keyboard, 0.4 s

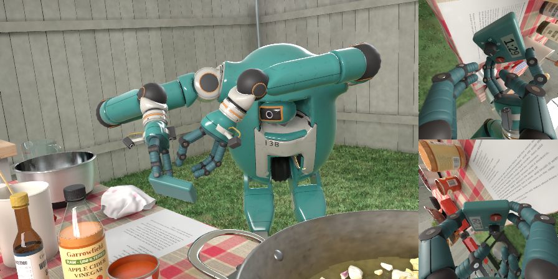R -132 275 910, 9 75 -66, 6 65 75, 74, tips 0 -49 145, 12 42 147, -12 42 147. L -67 253 939, -67 74 3, -65 -57 -50, 37, tips 0 28 146, 12 -25 147, -12 -26 147. Camera 401, -2 20 98, 100 9 0

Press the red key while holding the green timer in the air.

R> a22 f18 s1 i13 e2 l9 x15 L> d43 r47 s2 x1 thumb 0 -2 0
